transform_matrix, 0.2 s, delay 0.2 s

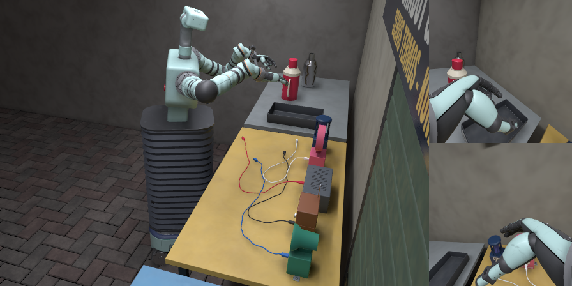R 459 -224 402, 41 71 -58, 87 -50 0, 81, tips 13 -10 103, 18 89 104, 3 90 105. L 519 148 350, 60 -60 -53, -71 -71 0, 32, tips 13 -9 104, 12 -70 105, 5 -37 62. Base. Camera 46 -1926 1033, 6 87 -49, 100 -7 1
right matrix: 0.288 0.867 0.406 0.459 0.499 -0.498 0.709 -0.224 0.817 -0.001 -0.576 0.402; gripper: 0.081; thumb: 0.013 -0.010 0.103; index: 0.018 0.089 0.104; middle: 0.003 0.090 0.105
left matrix: 0.373 -0.707 0.601 0.519 -0.377 -0.707 -0.598 0.148 0.848 -0.003 -0.530 0.350; gripper: 0.032; thumb: 0.013 -0.009 0.104; index: 0.012 -0.070 0.105; middle: 0.005 -0.037 0.062
base: 0.000 0.000 0.000

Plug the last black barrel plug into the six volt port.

right matrix: 0.288 0.867 0.407 0.459 0.498 -0.498 0.710 -0.222 0.818 -0.002 -0.575 0.403
left matrix: 0.373 -0.706 0.601 0.519 -0.378 -0.708 -0.597 0.149 0.847 -0.004 -0.531 0.350; thumb: 0.013 -0.008 0.104
base: 0.019 0.090 0.098
